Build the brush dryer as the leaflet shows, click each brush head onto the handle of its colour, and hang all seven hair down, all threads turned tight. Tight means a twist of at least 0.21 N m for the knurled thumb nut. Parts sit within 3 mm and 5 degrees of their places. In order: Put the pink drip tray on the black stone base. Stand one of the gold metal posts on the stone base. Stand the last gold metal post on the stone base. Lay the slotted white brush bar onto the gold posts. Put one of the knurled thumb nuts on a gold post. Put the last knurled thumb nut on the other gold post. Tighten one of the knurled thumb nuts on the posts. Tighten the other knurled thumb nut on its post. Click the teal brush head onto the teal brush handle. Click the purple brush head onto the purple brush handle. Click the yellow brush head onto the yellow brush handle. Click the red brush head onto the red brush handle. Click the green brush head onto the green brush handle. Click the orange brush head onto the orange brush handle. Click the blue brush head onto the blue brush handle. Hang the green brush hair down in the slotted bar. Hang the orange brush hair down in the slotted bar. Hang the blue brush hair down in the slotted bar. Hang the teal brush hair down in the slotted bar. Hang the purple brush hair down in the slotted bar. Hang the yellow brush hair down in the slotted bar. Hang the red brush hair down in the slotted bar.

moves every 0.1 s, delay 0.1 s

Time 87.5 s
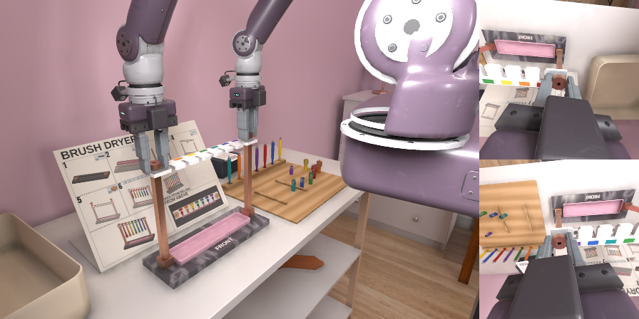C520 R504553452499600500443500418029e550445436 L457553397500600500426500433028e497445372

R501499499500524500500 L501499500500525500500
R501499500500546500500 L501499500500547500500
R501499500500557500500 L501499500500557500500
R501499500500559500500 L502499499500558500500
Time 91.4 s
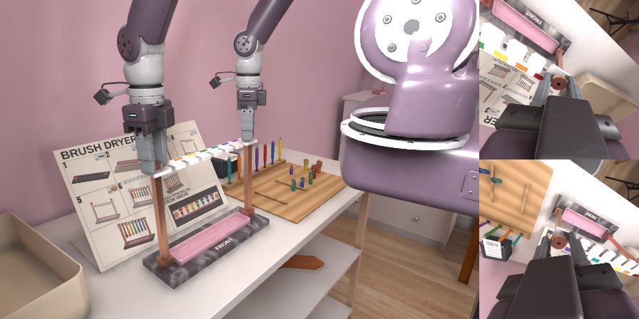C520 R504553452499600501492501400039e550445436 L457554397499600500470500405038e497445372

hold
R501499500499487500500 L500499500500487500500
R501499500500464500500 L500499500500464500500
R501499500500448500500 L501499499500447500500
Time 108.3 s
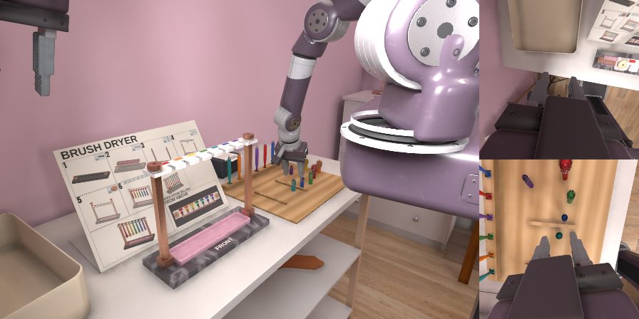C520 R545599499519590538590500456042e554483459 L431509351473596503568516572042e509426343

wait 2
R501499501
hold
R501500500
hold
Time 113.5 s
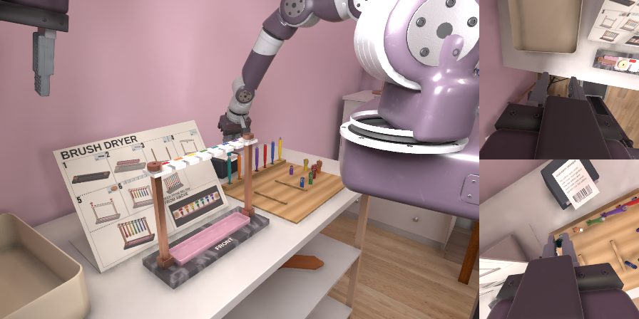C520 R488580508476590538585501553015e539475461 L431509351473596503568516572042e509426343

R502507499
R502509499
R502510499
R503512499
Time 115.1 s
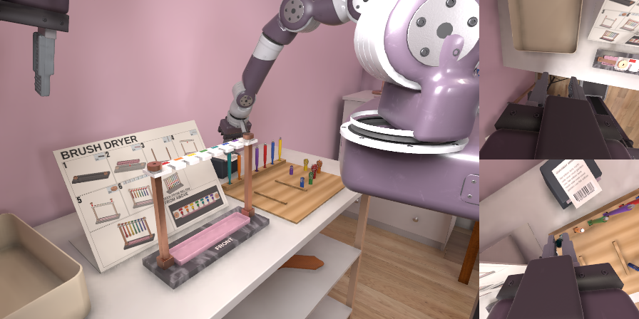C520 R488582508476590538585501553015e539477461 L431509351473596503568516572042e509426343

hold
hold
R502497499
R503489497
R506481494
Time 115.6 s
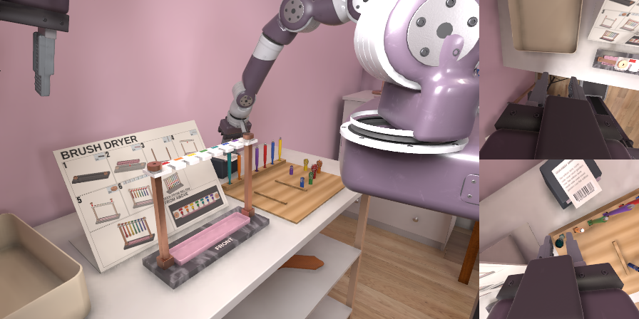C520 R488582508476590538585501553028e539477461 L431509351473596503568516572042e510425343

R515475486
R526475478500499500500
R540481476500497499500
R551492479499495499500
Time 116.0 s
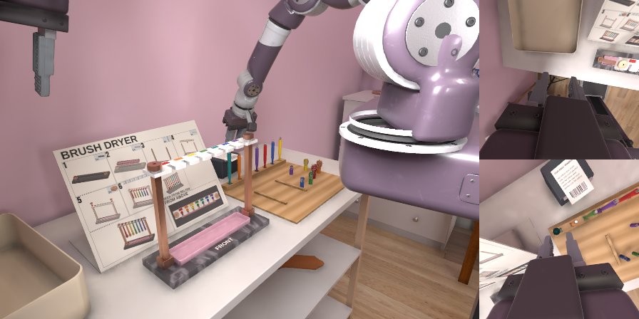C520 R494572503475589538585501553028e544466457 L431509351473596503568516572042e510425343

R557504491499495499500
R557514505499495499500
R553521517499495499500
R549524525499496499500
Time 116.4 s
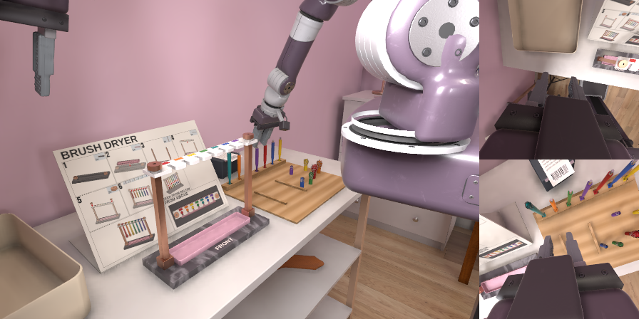C520 R516573499473589536580500560028e561464453 L431509351473596503568516572042e509426343

R545525531500497499500
R539526534500497499500
R532524533500497500500
R526523532501498500500e514526523 Le500500501
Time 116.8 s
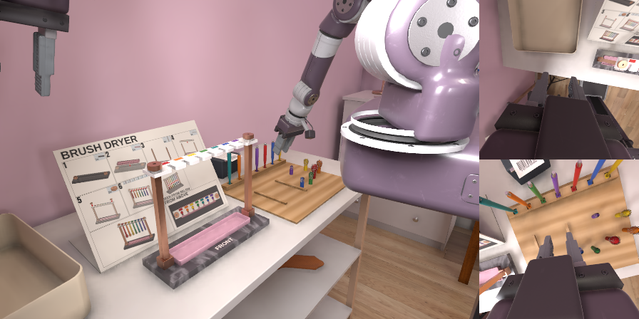C520 R535584512473590533576500564028e572474462 L431509351473596503568516572042e509426343

R521520531501498500500e511525521 Le499500500
R517518528
R514517527501499500500
R512516525
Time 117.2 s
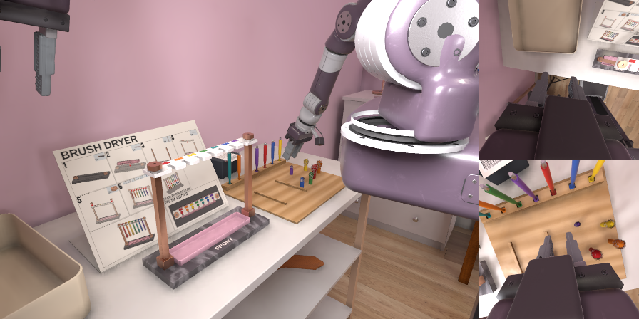C520 R545594526471590532574500567028e577484472 L431509352473596503568517572042e509425343

R510512520
R507507514501500500500
R505505510
R504503507
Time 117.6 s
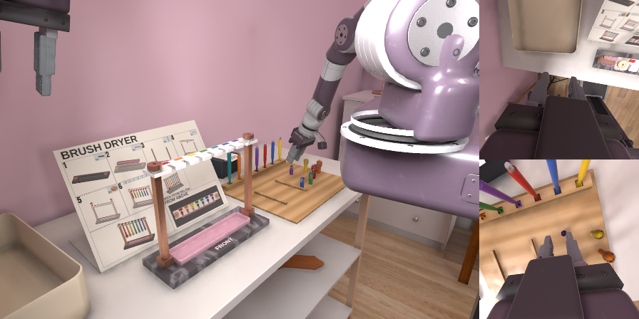C520 R549600535471590532573499568028e579490479 L431509352473596503568517572042e509425343

R502501503
hold
hold
R501499499
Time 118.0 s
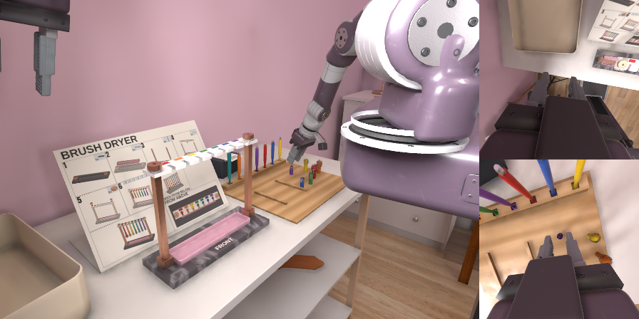C520 R550601537471590533574499568028e579492481 L431509352473596503568517572042e509425343

R501500499
R500505500500499500500
R499511501
R498514502
R498515502
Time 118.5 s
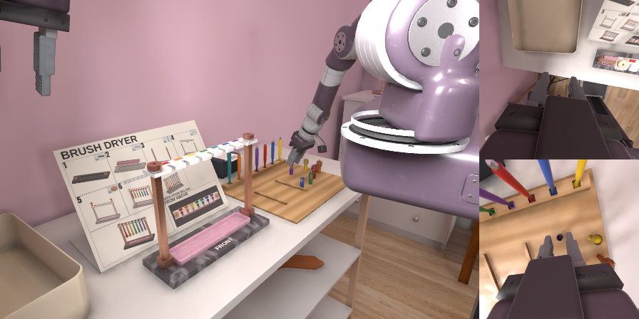C520 R549604537471590532573499568028e579494482 L431509352473596503568517572042e509425343

R498512502
R499508500
R500505500501500499500
R500504501
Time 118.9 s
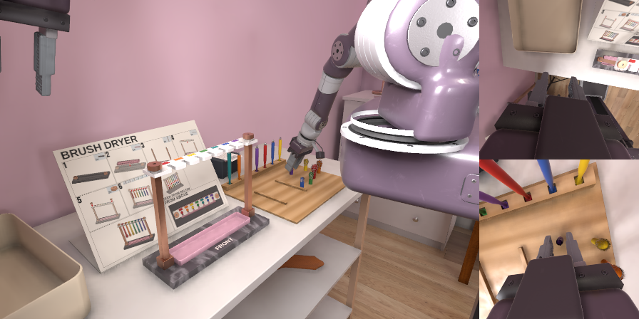C520 R549610538471590532573499568028e578500483 L431509352473596503568517572042e509425343

R500503500
R500500499
hold
hold
hold
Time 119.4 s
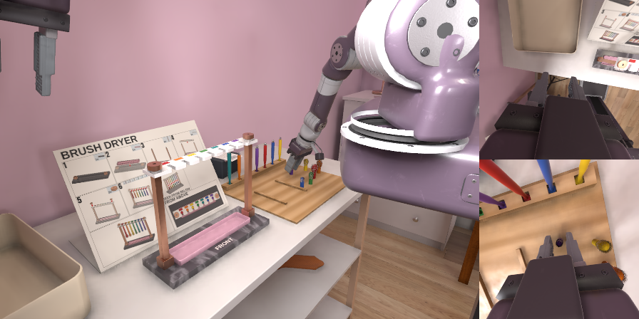C520 R548611538472590533573498568028e578501483 L431509352473596503568517572042e509425343

hold
R500499499500500500472
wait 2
R501499499
R500494499
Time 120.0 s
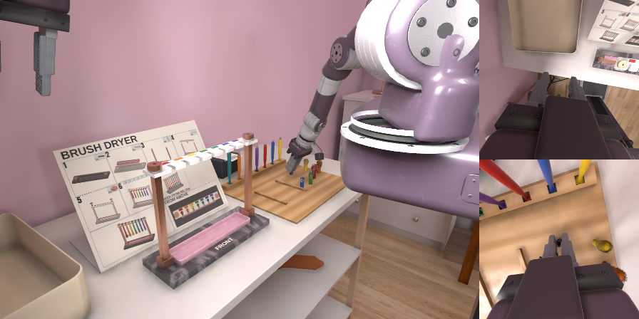C520 R548611538472590533573498568013e578501483 L431509352473596503568517572042e509425343

R499484499
R491473499500498500500
R479465499500496500500
R470461498499494500500
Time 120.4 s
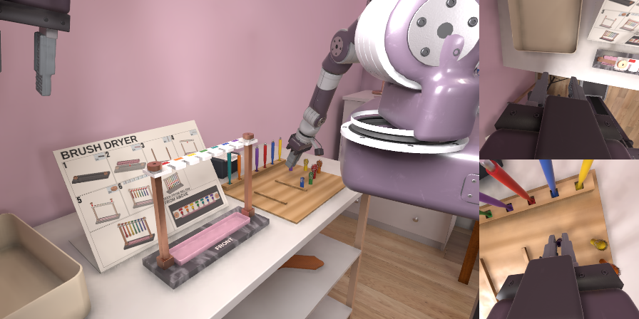C520 R545603538471590533572498570013e575492483 L431509352473596503568517572042e509425343

R463460498499493500500
R460460499499492500500
R459462498500492501500
R461465498500492501500
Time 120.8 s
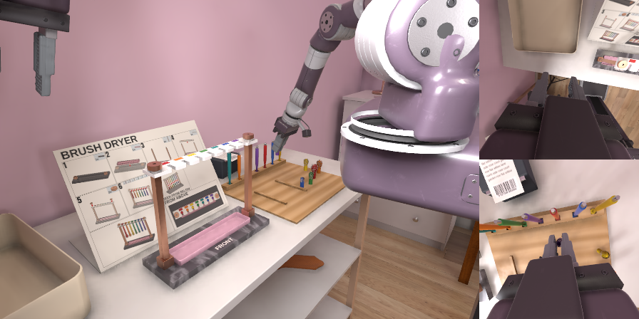C520 R531588538469590529565498576013e568480485 L431509352473596503568517572042e509425343

R463470498500493500500
R472482498500495500500
R483496499500497501500
R493503500500498501500
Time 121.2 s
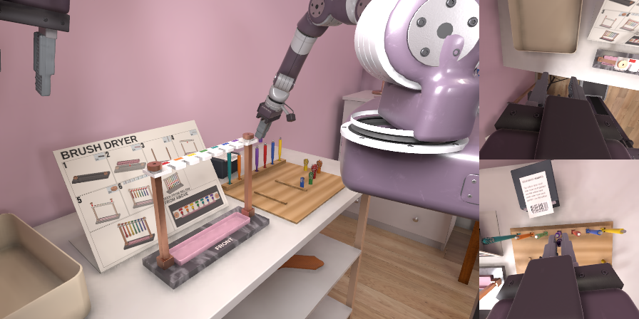C520 R516576537466590526557498582013e560472483 L431509351473596503568517572042e509425343

R498502501
hold
R501499499
hold
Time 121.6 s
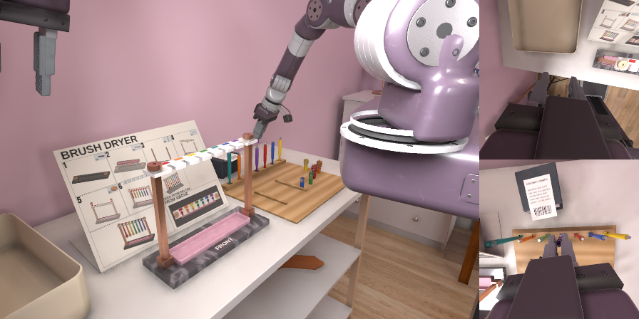C520 R513577538465590526556498583013e559474483 L431509352473596503568517572042e509425343

R501502499500500501500
R501507499501500503500
R501509500501500503500
R501508500
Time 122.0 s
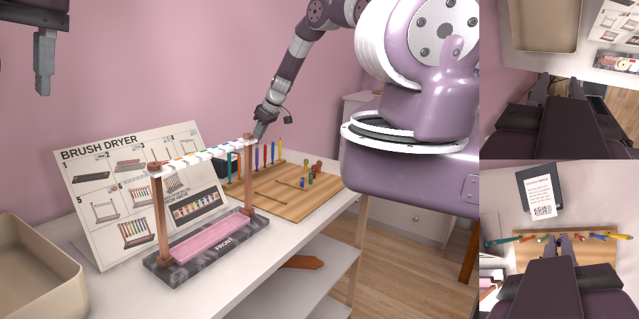C520 R513579537463589526556499583013e560476483 L431509351473596503568516572042e509425343

R501507499
R501508498
R501509498
R502511498
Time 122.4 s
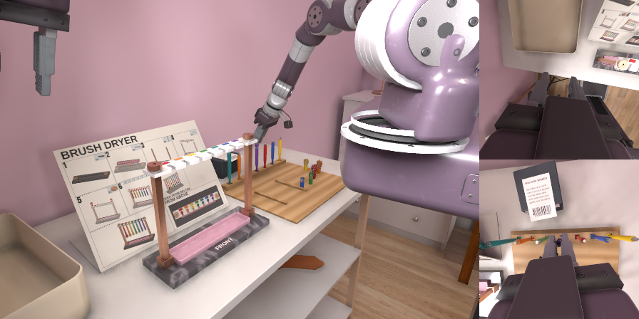C520 R513582538462588527556499583013e560479484 L431509351473596503568516572042e509425343

R502511498
hold
R502504498499500500500
R502498498
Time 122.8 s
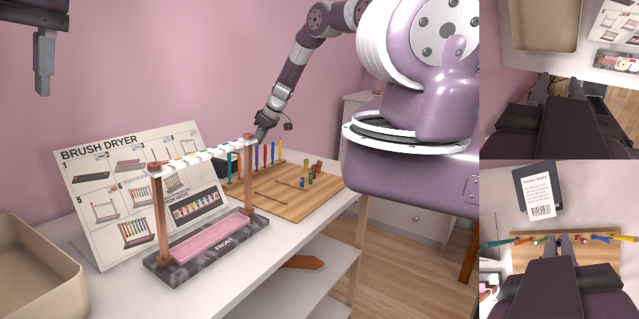C520 R513583538462588527556499583013e560480484 L431509351473596503568516572042e509426343

R501496498
R500498499
R501500499
hold
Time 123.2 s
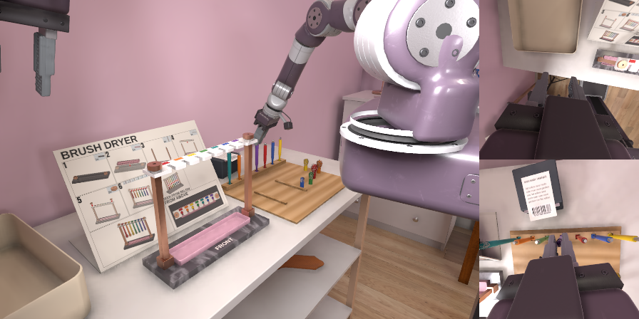C520 R513583538462589526556500583013e560479484 L431509352473596503568517572042e509426343

hold
R501499499
hold
hold
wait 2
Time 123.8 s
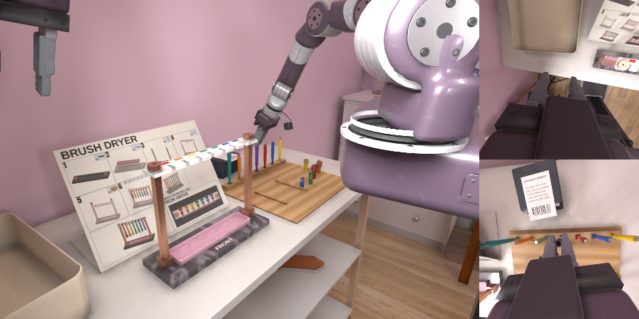C520 R513583538462589526556500583013e560479484 L431509352473596503568517572042e509425343

R501499498
hold
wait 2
R501499499500500500525
hold
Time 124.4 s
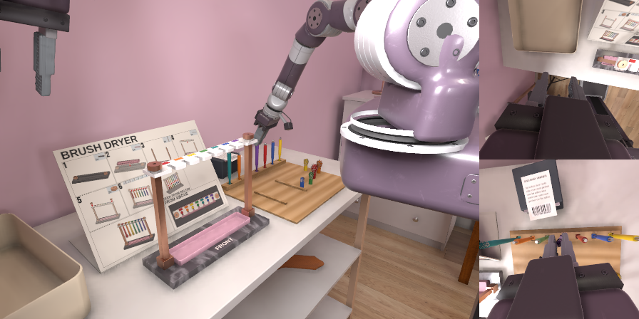C520 R513583537462589526556499583013e560479484 L431509352473596503568517572042e509425343

hold
hold
R502494498
R505484497
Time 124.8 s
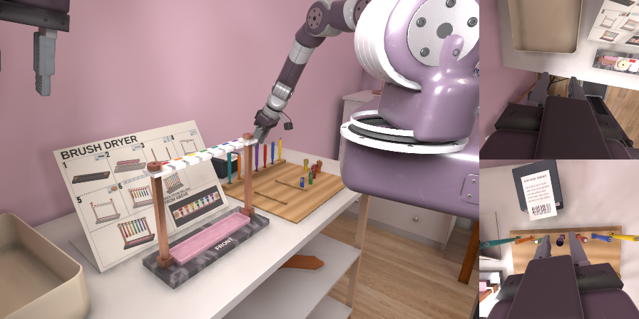C520 R513583537462589526556499583038e560479484 L431509352473596503568517572042e509425343

R514480498e510484496 Le499500500
R529485500
R543497504
R553510509500501499500
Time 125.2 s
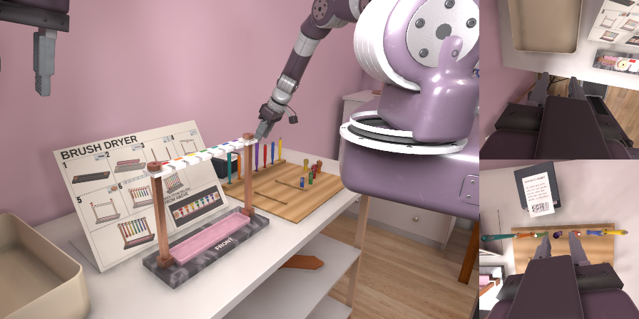C520 R519577537462589527556499583038e564473483 L431509351473596503568516572042e509425343

R556519511
R555523511499500499500
R554525511499500498500
R551525510
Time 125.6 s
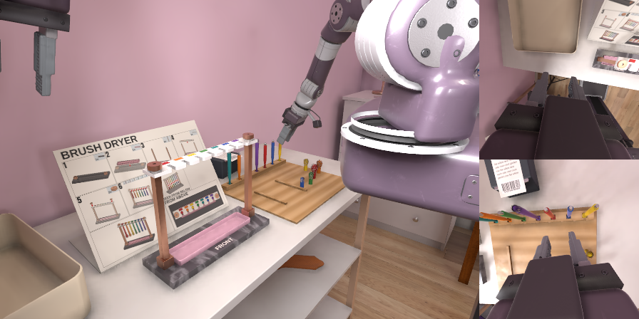C520 R546585543463589526556499583038e581480489 L431509352473596503568516572042e509425343

R544522508500501499500
R535519506
R524513504
R515508502501501499500
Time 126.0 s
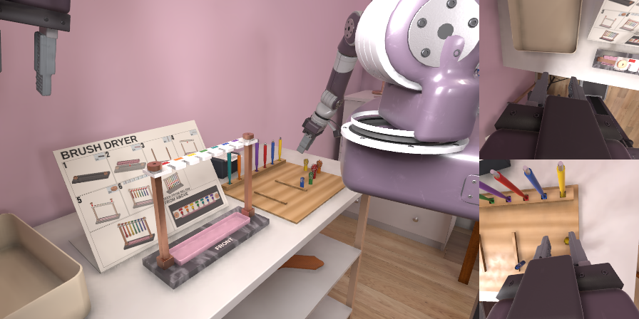C520 R562594546465590525557499582038e589486491 L431509352473596503568517572042e509425343

R508504501
R503501499
hold
hold
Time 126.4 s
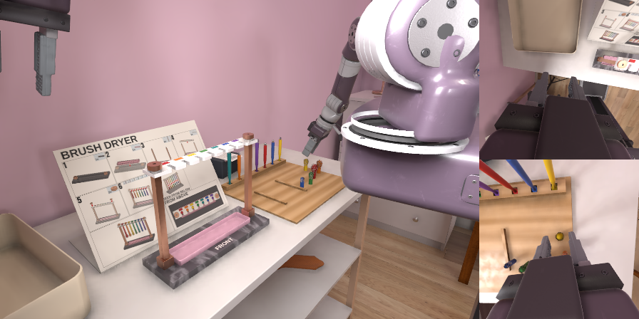C520 R566597547466590526557498582038e592489492 L431509352473596503568517572042e509425343

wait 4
R500499499
hold
hold
R499505500
R498512500
R497517501
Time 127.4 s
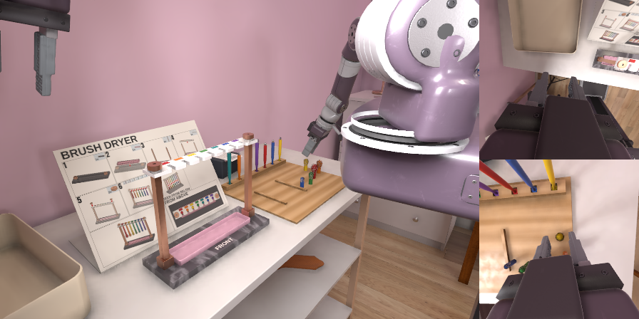C520 R566598547466590526557498582038e591490492 L431509352473596503568517572042e509425343

R497520501500500500500
R498516501
R500510500
R500507500
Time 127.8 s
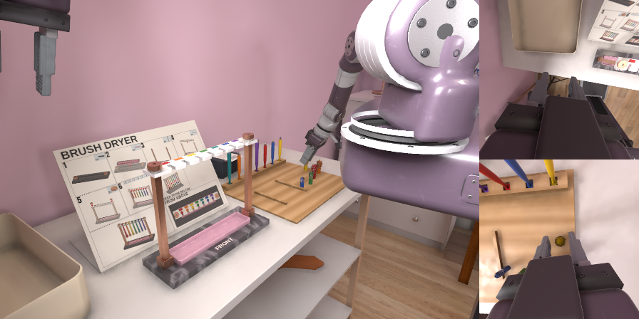C520 R564607548466590526557498582038e590499493 L431509352473596503568517572042e509425343

R500505499
R500503499500500500500
hold
hold
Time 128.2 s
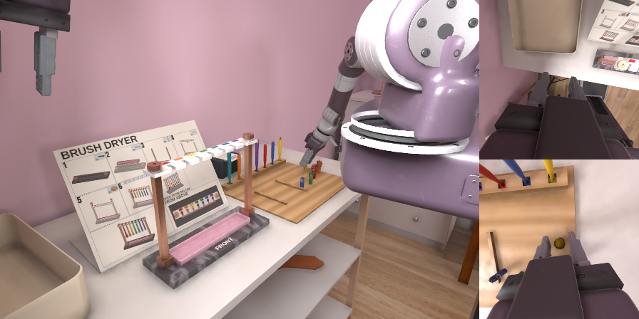C520 R564609548466590526557498582038e590501493 L431509352473596503568517572042e509425343

R500498499
R500498499500500500462
hold
hold
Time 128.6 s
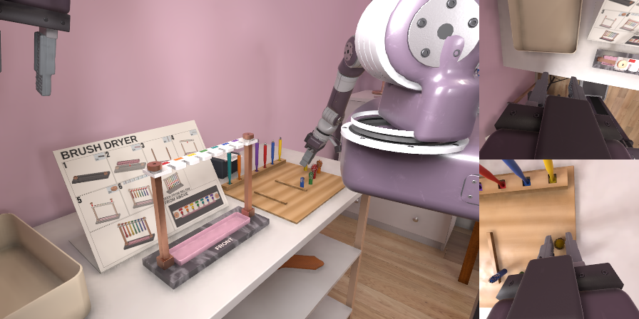C520 R564609548466590526557499582022e590501493 L431509352473596503568517572042e509425343

hold
R500497499
R500489500
R497479502
R490470507500498500500
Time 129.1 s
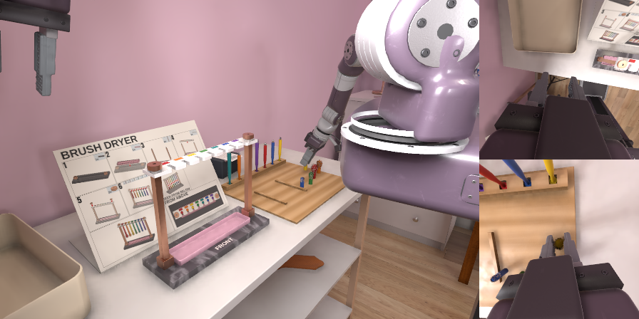C520 R564607549466590526557498582021e590499493 L431509352473596503568517572042e509425343

R482463512500497500500
R476461517500497500500
R472460520500496500500
R471461521500495500500
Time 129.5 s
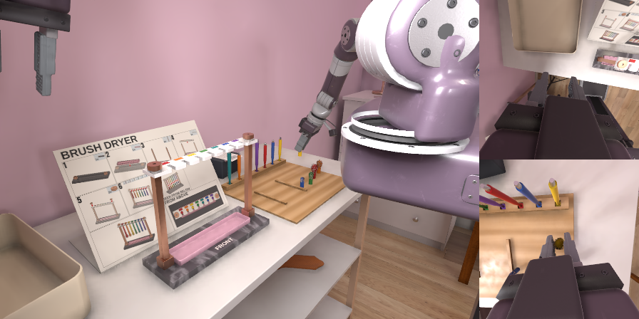C520 R557592554465590525555498584021e586489494 L431509352473596503568517572042e509425343

R471462522500496500500
R472467521500496501500
R476475518500497501500
R484489512500498501500
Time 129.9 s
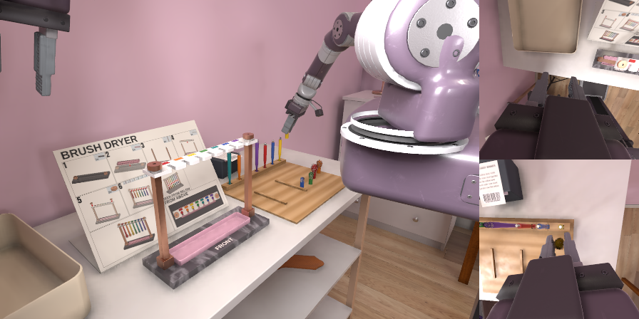C520 R544577563464590522549498587021e580486495 L431509352473596503568517572042e509425343

R493502505
R497504501
R500500500501500500500
hold
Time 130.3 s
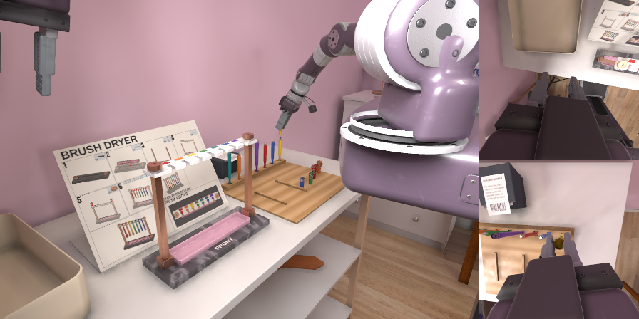C520 R539575567462590521548499588021e579492495 L431509352473596503568517572042e509425343

hold
R500504498
R500509499501500500500
R501510499
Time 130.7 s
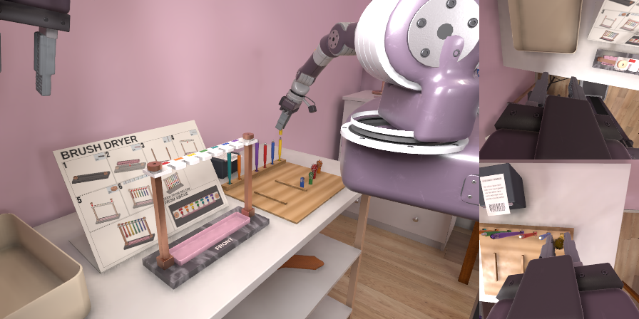C520 R539577567463590522548498588021e578494495 L431509352473596503568517572042e509425343

R501507499
R501506498
R501508498
R501510498
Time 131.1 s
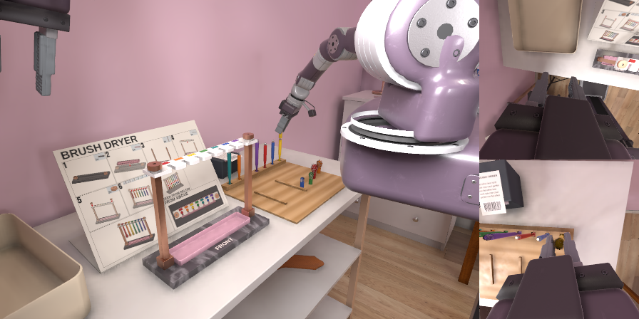C520 R539579567463590523548498588021e579496495 L431509352473596503568517572042e509425343

R501511498
R501511497
R500506498
R501501498
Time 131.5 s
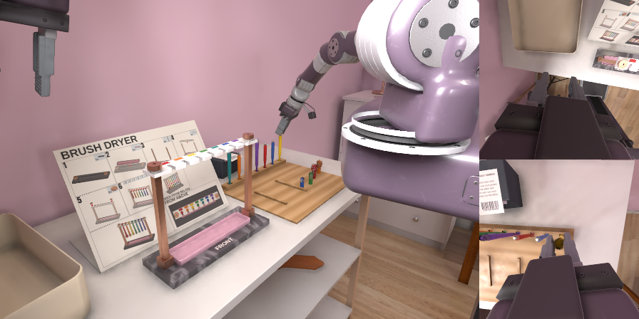C520 R539581567462590523548497588021e579498495 L431509351473596503568516572042e509425343

R501496498
hold
R501499499
hold
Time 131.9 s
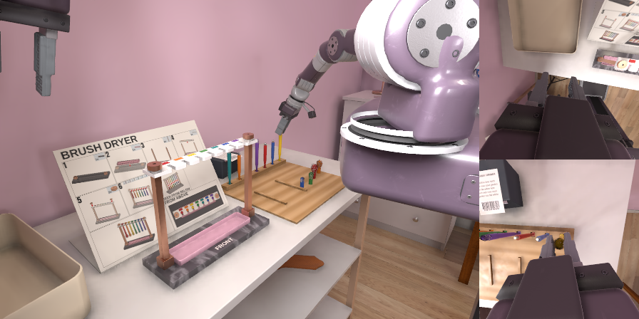C520 R539581567463590522548498588021e578497495 L431509352473596503568517572042e509425343

hold
R500499498
hold
hold
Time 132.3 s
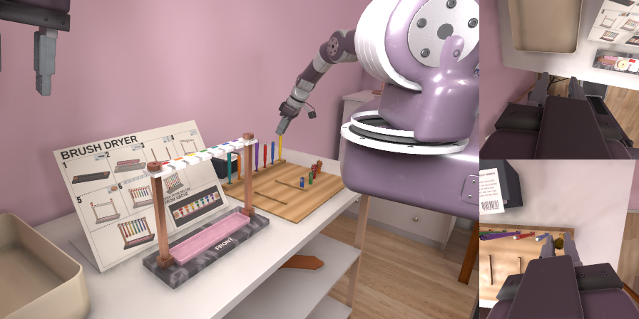C520 R539581567463590522548498588021e579497495 L431509352473596503568517572042e509425343

hold
R501499499500500500522
hold
hold
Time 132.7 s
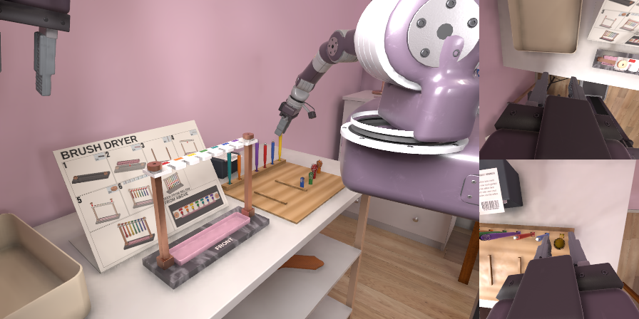C520 R539581567463590522548498588043e578497495 L431509352473596503568517572042e509425343

hold
R501497498
R502489497
R506481495
R513482485
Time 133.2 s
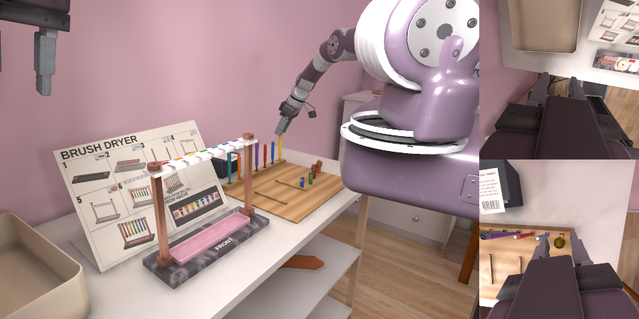C520 R540579567463590522548498588043e579495495 L431509352473596503568517572042e509425343

R521488474500501500500
R528501463499503500500
R532514456499503500500
R533521455499503500500e515490488 Le499500500
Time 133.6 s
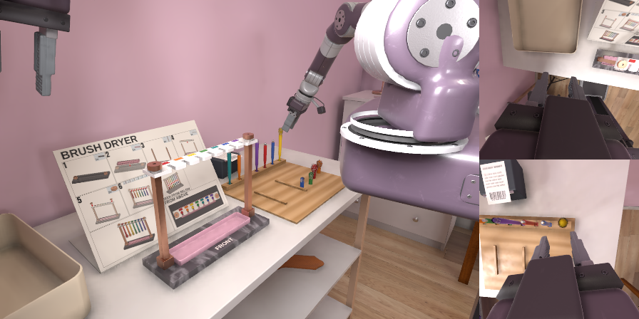C520 R548576557463590524550498587043e582478493 L431509352473596503568517572042e509425343

R533524456499503500500
R530525458499503500500
R528525461499503500500
R524522467
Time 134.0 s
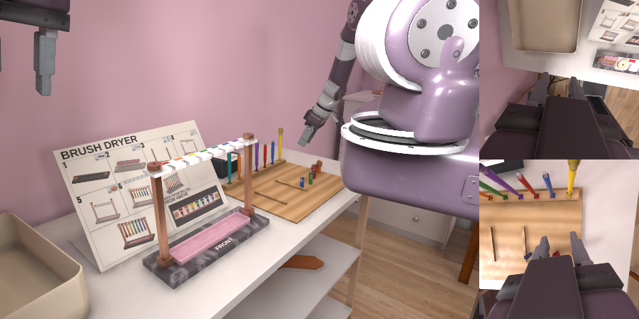C520 R562586539464590525553498584043e589476487 L431509352473596503568517572042e509425343

R518518475500501499500
R511512484500501499500
R507507490
R503502495
